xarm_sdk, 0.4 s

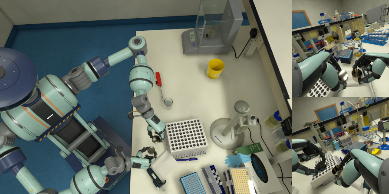R 539 244 1035, -20 77 -61, 97 26 0, 19, tips 17 24 124, 17 70 125, 6 45 62, -10 43 56. L 520 304 1078, 19 -30 -93, -96 -26 -12, 22, tips 15 -21 124, 15 -72 125, 6 -45 63, -10 -43 56. Camera 760 98 2094, -39 29 -88, 70 71 -7
right.set_servo_cartesian([538.8, 244.4, 1035.3, 179.8, -52.8, 105.0])
right.set_gripper_position(165)
right.move_thumb(17.1, 23.8, 124.1)
right.move_index(16.7, 70.1, 125.4)
right.move_middle(6.4, 44.8, 62.3)
right.move_ring(-10.0, 43.4, 55.5)
left.set_servo_cartesian([519.7, 303.6, 1077.9, -172.9, -19.7, -77.4])
left.set_gripper_position(195)
left.move_thumb(15.0, -21.1, 124.0)
left.move_index(14.9, -71.8, 125.0)
left.move_middle(6.2, -44.6, 62.6)
left.move_ring(-10.4, -43.0, 55.6)

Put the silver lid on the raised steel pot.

right.set_gripper_position(32)
right.move_thumb(19.4, 50.1, 115.9)
right.move_index(19.3, 43.3, 116.3)
right.move_middle(6.4, 44.8, 62.2)
right.move_ring(-10.0, 43.5, 55.5)
left.set_servo_cartesian([530.1, 265.3, 1076.2, -172.6, -19.4, -77.5])
left.set_gripper_position(60)
left.move_thumb(15.9, -34.8, 121.3)
left.move_index(16.6, -57.9, 122.1)
left.move_ring(-10.4, -42.6, 55.9)
